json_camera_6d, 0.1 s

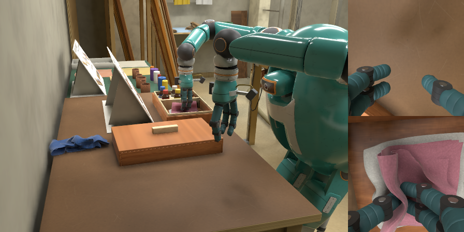R 47 -37 1432, 0 94 35, 22 35 -91, 0, tips 0 -12 144, 12 1 145, -12 0 147. L 129 44 897, -1 94 34, -53 29 -80, 36, tips 0 27 145, 12 -26 147, -12 -26 146. Base. Camera 502, 0 -94 -34
{"right": {"position": [0.047, -0.037, 1.432], "rotation": [0.975, -0.075, 0.210, 0.223, 0.345, -0.911], "gripper": 0.000, "thumb": [0.000, -0.012, 0.144], "index": [0.012, 0.001, 0.145], "middle": [-0.012, 0.000, 0.147]}, "left": {"position": [0.129, 0.044, 0.897], "rotation": [0.848, 0.189, -0.494, -0.529, 0.286, -0.799], "gripper": 0.036, "thumb": [0.000, 0.027, 0.145], "index": [0.012, -0.026, 0.147], "middle": [-0.012, -0.026, 0.146]}, "base": [0.000, 0.000, 0.000]}

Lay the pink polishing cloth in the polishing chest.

{"right": {"position": [0.047, -0.037, 1.435], "rotation": [0.975, -0.076, 0.211, 0.224, 0.344, -0.912], "gripper": 0.000, "thumb": [0.000, 0.001, 0.137], "index": [0.012, -0.006, 0.140], "middle": [-0.012, -0.009, 0.141]}, "left": {"position": [0.129, 0.044, 0.897], "rotation": [0.848, 0.189, -0.495, -0.529, 0.286, -0.799], "gripper": 0.036, "thumb": [0.000, 0.027, 0.145], "index": [0.012, -0.027, 0.147], "middle": [-0.012, -0.027, 0.146]}, "base": [0.000, 0.000, 0.000]}
